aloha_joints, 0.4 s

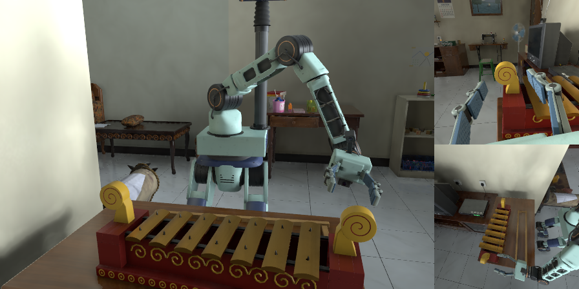R joints -51 57 6 97 64 -78 141, 594 380 920, 99 -13 -8, -11 -97 23, 82. Torso joints 301. Base. Camera 1343 208 1202, -96 -18 -23, -18 98 -1
[-0.891, 1.002, 0.098, 1.689, 1.123, -1.354, 2.459, 0.59, 0.301, 0.000, 0.000, 0.000]

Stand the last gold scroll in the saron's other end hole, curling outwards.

[-0.920, 0.946, 0.122, 1.759, 1.159, -1.395, 2.451, 0.60, 0.301, 0.000, 0.000, 0.000]
